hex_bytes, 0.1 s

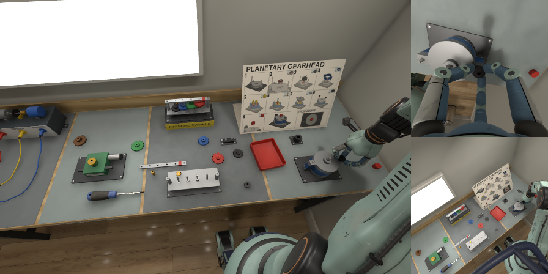R 519 609 293, 1 100 1, 98 -1 -21, 19, tips 0 -18 146, 14 8 146, -13 13 147. Base. Head -6 58. Camera 700, 0 85 53, 100 0 0

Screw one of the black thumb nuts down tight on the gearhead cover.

8067FE807801807ACCF8C800800800800800800800800800800800800800800
